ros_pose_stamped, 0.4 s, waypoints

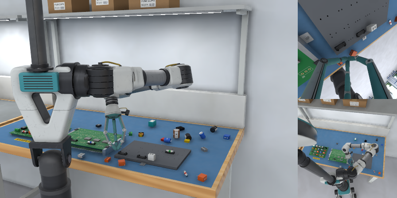R 226 -211 58, -51 -16 -85, -83 -16 53, 0, tips 0 -4 199, 5 4 200, -5 4 200. Base. Camera -1000 -470 599, 97 8 -25, 8 -100 -2
pose: {position: {x: 0.2257, y: -0.2108, z: 0.0580}, orientation: {x: 0.748, y: -0.603, z: -0.153, w: 0.232}}
gripper: {position: 0.0000}
thumb: {thumb_x: 0.0000, thumb_y: -0.0045, thumb_z: 0.1993}
index: {index_x: 0.0046, index_y: 0.0038, index_z: 0.2002}
middle: {middle_x: -0.0050, middle_y: 0.0036, middle_z: 0.2001}
base: {forward: 0.0000, left: 0.0000, turn_left: 0.000}

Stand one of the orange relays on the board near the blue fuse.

pose: {position: {x: 0.2089, y: -0.2367, z: 0.0431}, orientation: {x: 0.764, y: -0.556, z: -0.193, w: 0.264}}
thumb: {thumb_x: 0.0000, thumb_y: -0.0001, thumb_z: 0.1978}
index: {index_x: -0.0021, index_y: -0.0003, index_z: 0.1977}
middle: {middle_x: 0.0017, middle_y: -0.0001, middle_z: 0.1976}
base: {forward: 0.0000, left: 0.0001, turn_left: 0.000}
